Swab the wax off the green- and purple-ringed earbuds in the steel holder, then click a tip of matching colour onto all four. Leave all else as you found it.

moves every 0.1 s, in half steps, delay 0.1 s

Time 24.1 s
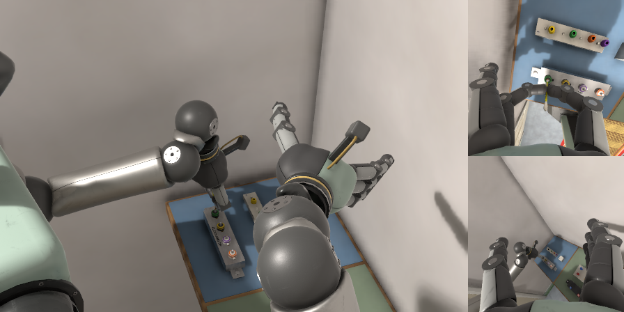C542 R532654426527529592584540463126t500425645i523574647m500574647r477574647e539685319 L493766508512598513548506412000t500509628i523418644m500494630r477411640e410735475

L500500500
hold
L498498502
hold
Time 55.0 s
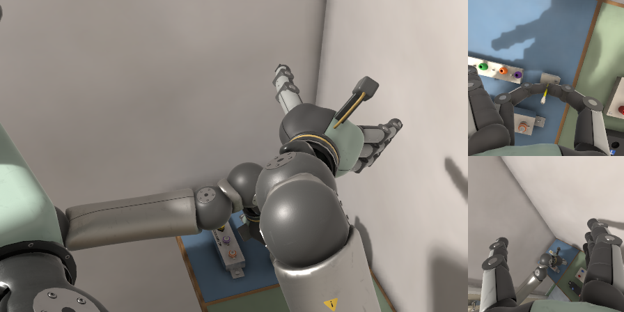C542 R532639425527529592584540463126t500425645i523574647m500574647r477574647e539670319 L524774482527594518547504412000t500511629i523397629m500494631r477398629e422725449

Lt500496497i500506505r500506505
Li500507505m500507496r500506505
Lt500496498i500506505m500506497r500506505
Li500507505r500506505
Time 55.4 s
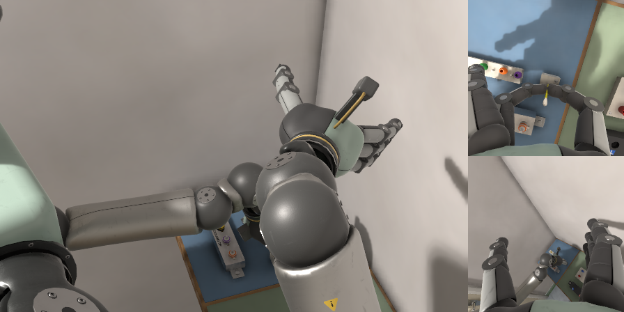C542 R532639425527529592584540463126t500425645i523574647m500574647r477574647e539670319 L524774482527594518547504412000t500511628i523405636m500495630r477404635e422725449

Li500507504r500507505
L498496500t500494496i500506504m500510494r500505503
L496490500t500492495i500506504m500513492r500503502
L496482500i500507504r500504503
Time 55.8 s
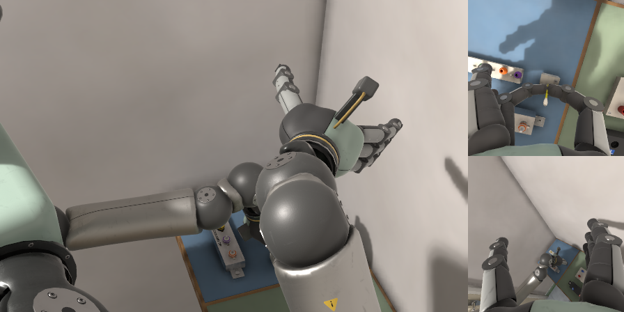C542 R532639425527529592584540463126t500425645i523574647m500574647r477574647e539670319 L524773482527594518547504412000t500510628i523412640m500495630r477410639e422725449

L496476500i500505503r500506503
L496472500r500503502
L496468502i500502501
L486468503r500502501
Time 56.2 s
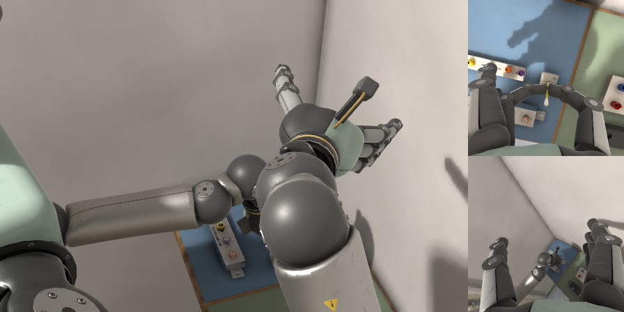C542 R532639425527529592584540463126t500425645i523574647m500574647r477574647e539670319 L524766482528594519547504412000t500510628i523418644m500496630r477414642e422725451

L466470505500500502500r500501500
L443478509500500504500
L425490515500500504500i500502500r500502501
L417500516499500506500r500504502
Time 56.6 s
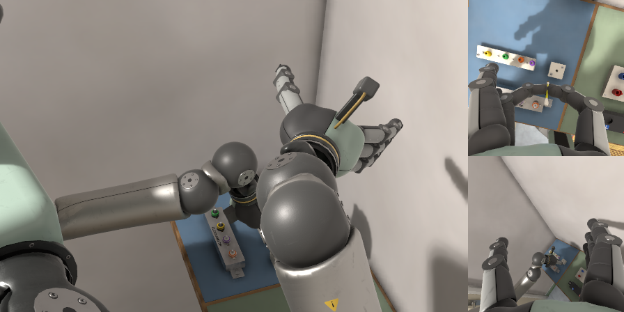C542 R532639425527529592584540463126t500425645i523574647m500574647r477574647e539670319 L513763484526595519547505412000t500510628i523419644m500496630r477416642e413727454

L419502514499500506500
L433502512501500506500i500502501
L443504511501500506500
L457502508501500506500r500502501
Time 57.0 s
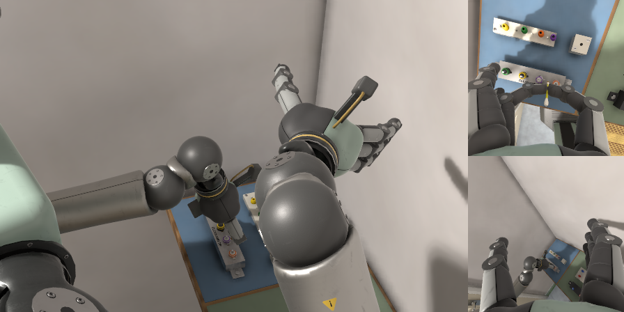C542 R532639425527529592584540463126t500425645i523574647m500574647r477574647e539670319 L498764487522596519547507412000t500510628i523422645m500496630r477419644e402728455

L470502505501500506500
L482500502500500504500
L492500501
hold
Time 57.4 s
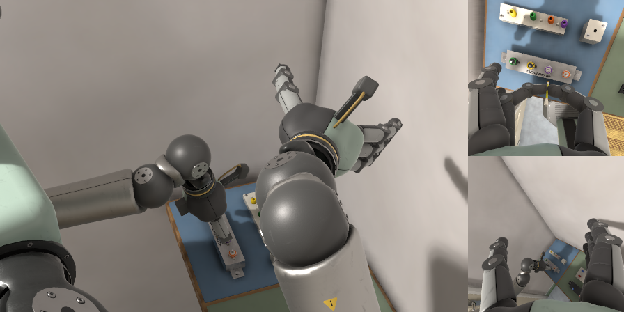C542 R532639425527529592584540463126t500425645i523574647m500574647r477574647e539670319 L494764487519596519546508412000t500510628i523422645m500496630r477421645e399728456

hold
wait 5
L507500505498500502500
L515500513496500504500
L517502512
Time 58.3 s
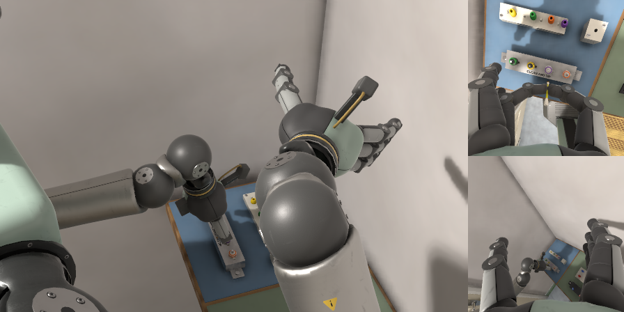C542 R532639425527529592584539463126t500425645i523574647m500574647r477574647e539670319 L495764488518597518546508412000t500510628i523422645m500496630r477421645e402728456

L513504509
L509504505
L502504504
L500506502
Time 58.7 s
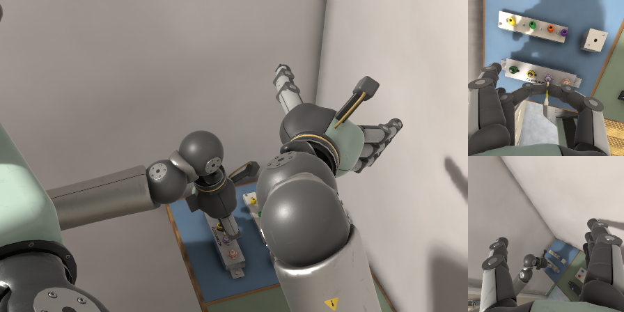C542 R532639425527529592584540463126t500425645i523574647m500574647r477574647e539670319 L498765490517597517546508412000t500510628i523422645m500496630r477421645e405728456

hold
L498502500
hold
hold
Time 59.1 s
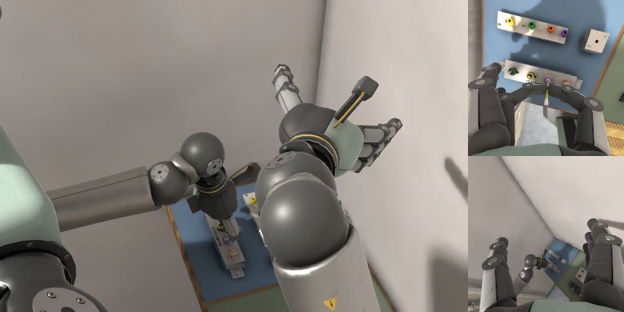C542 R532639425527529592584540463126t500425645i523574647m500574647r477574647e539670319 L498766490517597517546508412000t500510628i523422645m500495630r477421645e405728455

L496500502
hold
hold
L498500498
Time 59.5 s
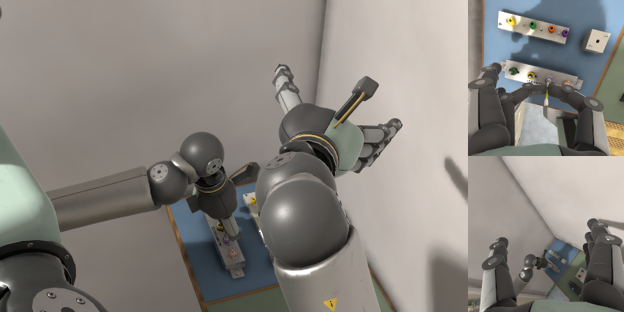C542 R532639425527529592584540463126t500425645i523574647m500574647r477574647e539670319 L498766490517597517546508412000t500510628i523422645m500495630r477421645e405728455

L500500496
L502500496
L500500500
L498500504
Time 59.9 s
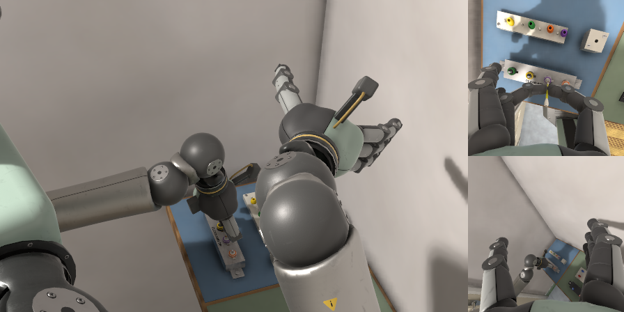C542 R532639425527529592584540463126t500425645i523574647m500574647r477574647e539670319 L499766490517597517546508412000t500510628i523423645m500495630r477421645e405728456

L496500504498500500500
L494500503
hold
L498500498
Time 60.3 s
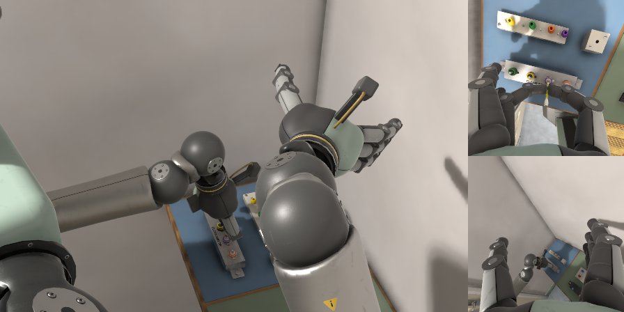C542 R532639425527529592584540463126t500425645i523574647m500574647r477574647e539670319 L498766490516597517546507412000t500510628i523422645m500495630r477421645e405728455

L500500496
L502500496
L500500500
L498500504
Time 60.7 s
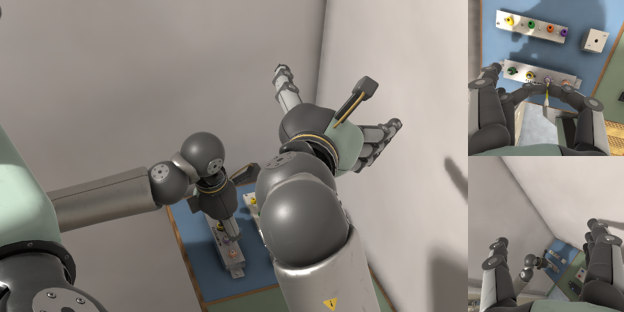C542 R532639425527529592584540463126t500425645i523574647m500574647r477574647e539670319 L499766490516597517546507412000t500510628i523422645m500495630r477421645e405728455

L496500504
L494500503
hold
L498500498
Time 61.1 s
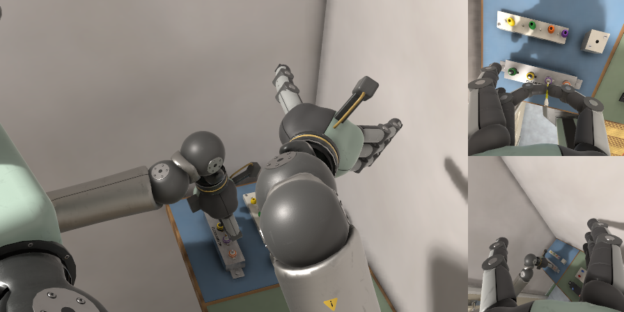C542 R532639425527529592584540463126t500425645i523574647m500574647r477574647e539670319 L498766490516597517546507412000t500510628i523422645m500495630r477421645e405728455

L500500496
L502500496
L500500500
L498500504
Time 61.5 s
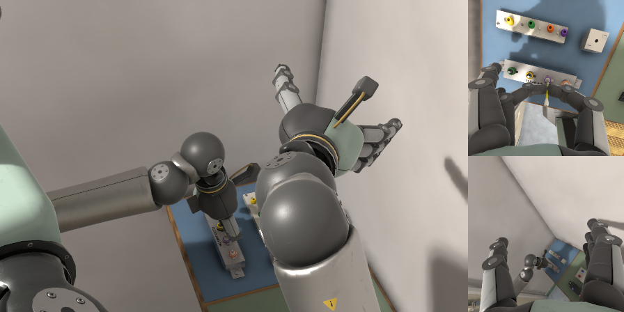C542 R532639425527529592584540463126t500425645i523574647m500574647r477574647e539670319 L499766490516597517546507412000t500510628i523423645m500495630r477421645e405728455

L496500504
L494500503
hold
L498500498
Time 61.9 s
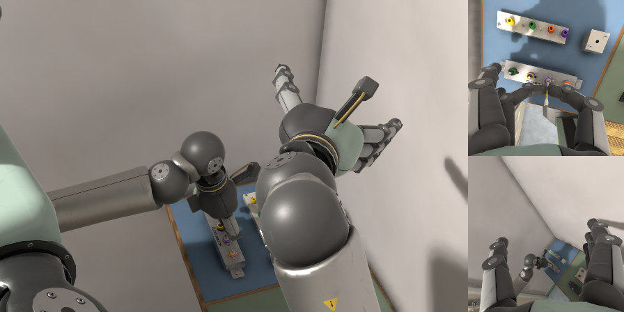C542 R532639425527529592584540463126t500425645i523574647m500574647r477574647e539670319 L498766490516597517546507412000t500510628i523422645m500495630r477421645e405728455

L500500496
L502500496
L500500500
L498500502
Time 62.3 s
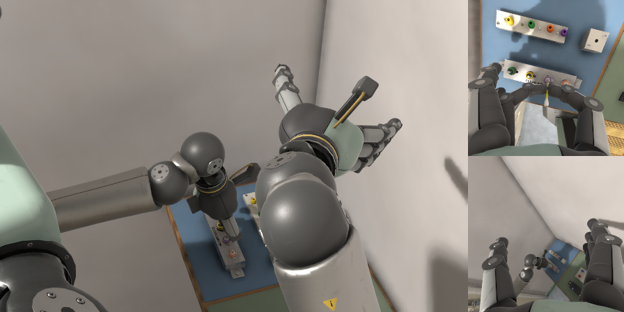C542 R532639425527529592584540463126t500425645i523574647m500574647r477574647e539670319 L499766490516597517546507412000t500510628i523422645m500495630r477421645e405728455

L496496502
L494492499
L485490493
L477488490e480502496
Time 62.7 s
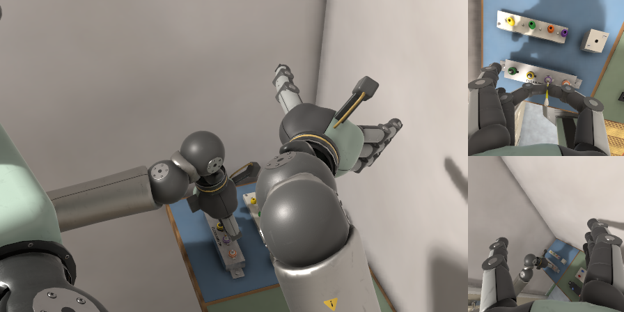C542 R532639425527529592584540463126t500425645i523574647m500574647r477574647e539670319 L497765489517597517546507412000t500510628i523422645m500495630r477421645e404728455

L475492490
L479496492
L487498493
hold
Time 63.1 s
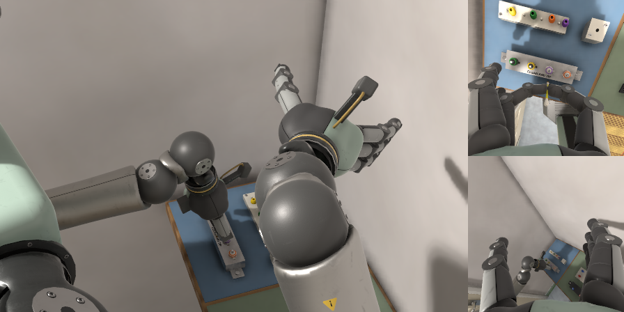C542 R532639425527529592584539463126t500425645i523574647m500574647r477574647e539670319 L493764487517597517546507412000t500510628i523423645m500495630r477421645e400729455

hold
hold
L510496497
L525494492t500493497m500511493
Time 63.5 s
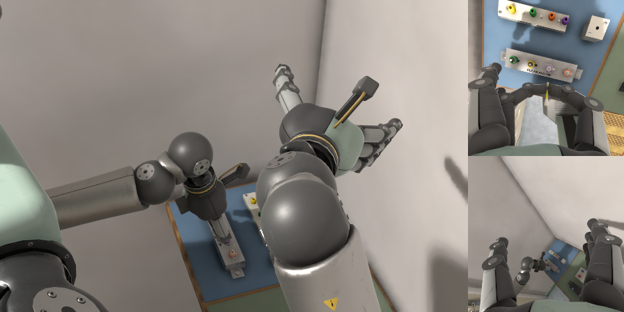C542 R532639425527529592584540463126t500425645i523574647m500574647r477574647e539670319 L494764487516597517546507412000t500510628i523422645m500495630r477421645e401728455

L541492486t500494497m500510494
L555494483m500509494
L568498479500500498500t500495497m500509495
L576500475m500508495
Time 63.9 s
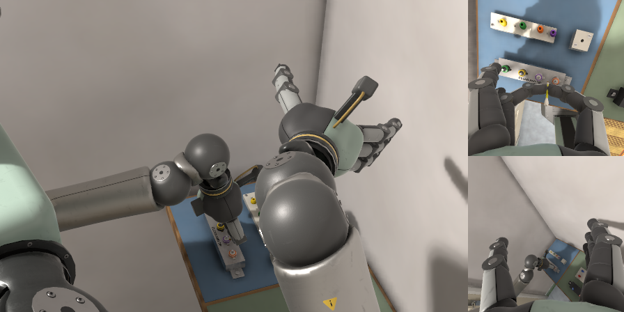C542 R532639425527529592584540463126t500425645i523574647m500574647r477574647e539670319 L504763484516597517546507412000t500510629i523422645m500495630r477421645e412727457

L568506477
L554512481
L533514489t500495498
L518512494
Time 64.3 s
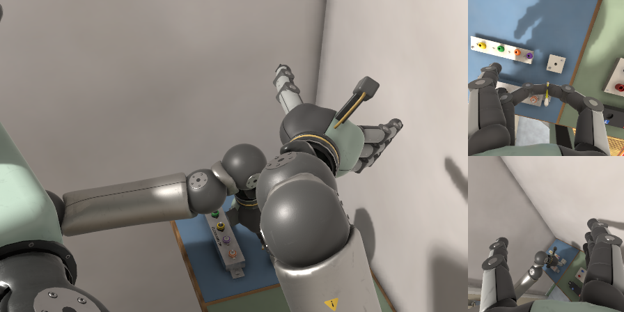C542 R533639425527529592584540463126t500425645i523574647m500574647r477574647e539670319 L519765480517597517546507412000t500510629i523423645m500495630r477421645e422724455

L508506497
L500500498500500498500
Lt500495497m500507496
hold
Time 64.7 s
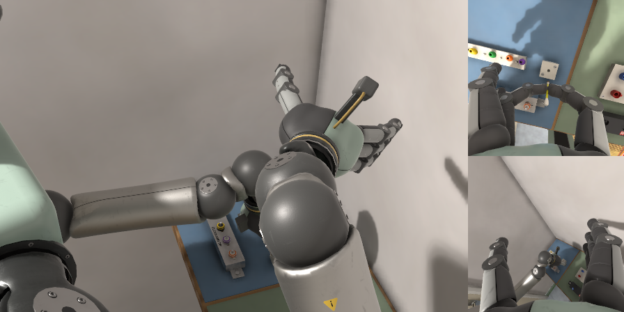C542 R532639425527529592584540463126t500425645i523574647m500574647r477574647e539670319 L520767479517597516546507412000t500511629i523423645m500495630r477421645e423724454

hold
hold
L509498507
L519500514502500502500
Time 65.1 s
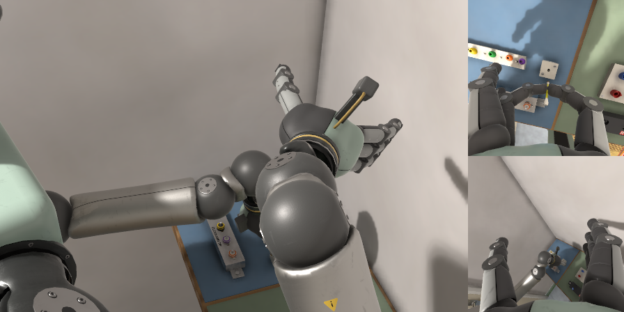C542 R532639425527529592584540463126t500425645i523574647m500574647r477574647e539670319 L520767479517597516546507412000t500511629i523423645m500495630r477421645e424724454

L519502514
L515504509
L509502505
L500502502
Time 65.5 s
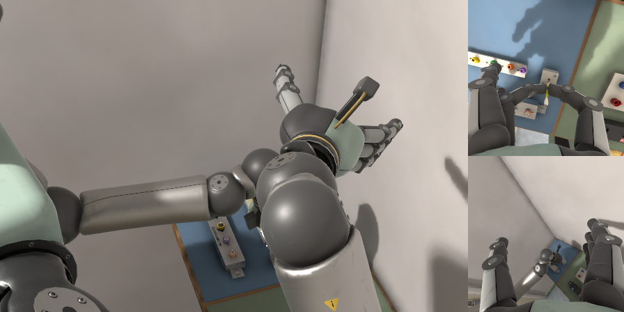C542 R533639425527529592584540463126t500425645i523574647m500574647r477574647e539670319 L525768482516597517546508412000t500511629i523423645m500495630r477421645e428722455

hold
hold
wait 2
L498500500
L498502500
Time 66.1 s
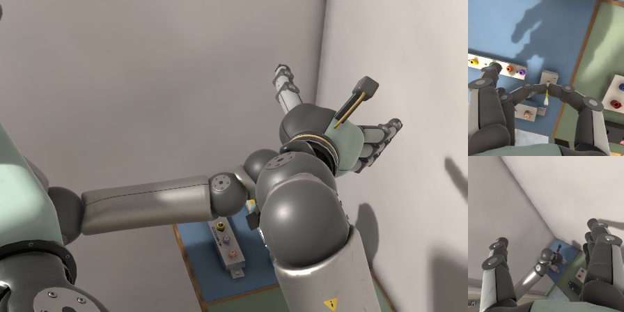C542 R532639425527529592584540463126t500425645i523574647m500574647r477574647e539670319 L525768482517597517546508412000t500511629i523423645m500495630r477421645e428722455

L498504500
L498506500
L498508500
L498510502
